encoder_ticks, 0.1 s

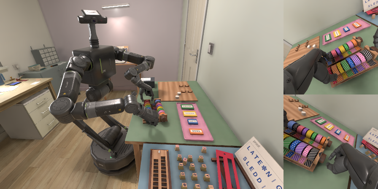R joints 50 57 -53 96 77 -51 8, 511 -243 41, -11 24 -96, 91 42 0, 2, tips 15 34 124, 16 59 125, 6 44 74, -10 40 65, -22 39 59. L joints 79 10 -93 110 37 -102 125, 426 -52 80, 9 -19 -98, -91 -41 0, 32, tips 15 -15 124, 15 -79 126, 6 -44 64, -10 -42 58, -21 -41 52. Torso joints 262. Base. Camera 699 -814 547, -34 82 -46, 93 35 -6
2612,2694,1441,3141,2928,1463,2144,2,15,34,124,16,59,125,6,44,74,-10,40,65,-22,39,59,2943,2157,989,3300,2469,887,3474,32,15,-15,124,15,-79,126,6,-44,64,-10,-42,58,-21,-41,52,262,0,0,2048

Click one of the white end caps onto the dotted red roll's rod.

2611,2694,1440,3142,2926,1463,2146,3,15,35,123,16,58,124,5,44,74,-10,40,66,-21,39,59,2991,2178,1014,3275,2534,878,3389,33,15,-14,124,15,-80,126,6,-44,72,-10,-41,64,-21,-40,57,262,0,0,2048
